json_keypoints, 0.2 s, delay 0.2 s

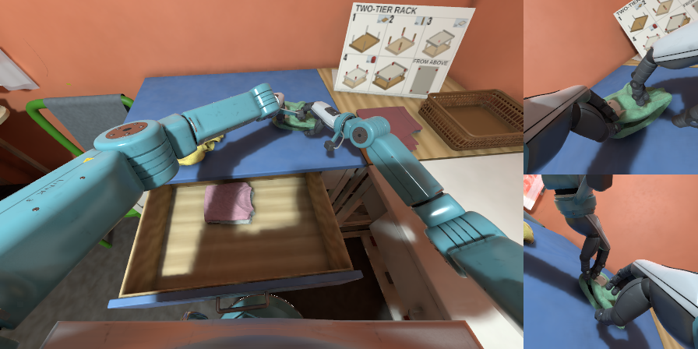R 686 -145 829, 40 37 -84, 80 31 52, 40, tips 15 19 125, 21 74 125, 4 74 125. L 718 -68 824, 20 -23 -95, -97 6 -22, 1, tips 16 -41 123, 21 -57 125, 4 -57 125. Base. Head 0 55. Camera 181 0 1255, 57 0 -82, 0 -100 0
{"right": {"points": [637.6, -189.2, 929.4, 661.7, -154.6, 813.1, 709.7, -135.7, 844.4], "thumb": [15.4, 19.1, 124.6], "index": [21.1, 74.4, 125.1], "middle": [3.9, 74.5, 125.3]}, "left": {"points": [694.0, -40.4, 938.4, 708.0, -67.3, 821.8, 728.5, -68.5, 826.4], "thumb": [16.2, -40.7, 123.2], "index": [21.3, -56.5, 125.3], "middle": [4.5, -57.1, 124.5]}, "base": [0.0, 0.0, 0.000], "head": [-0.001, 0.959]}

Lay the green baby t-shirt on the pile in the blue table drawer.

{"right": {"points": [643.2, -215.2, 962.6, 647.9, -193.6, 840.2, 701.6, -164.8, 865.0], "thumb": [15.3, 15.9, 124.6], "index": [21.1, 77.8, 125.1], "middle": [3.9, 77.8, 125.3]}, "left": {"points": [689.1, -37.6, 925.7, 703.6, -64.5, 809.3, 723.1, -65.6, 813.7], "thumb": [16.9, -52.8, 118.7], "index": [20.4, -46.4, 121.3], "middle": [4.6, -54.7, 123.3]}, "head": [-0.002, 0.958]}
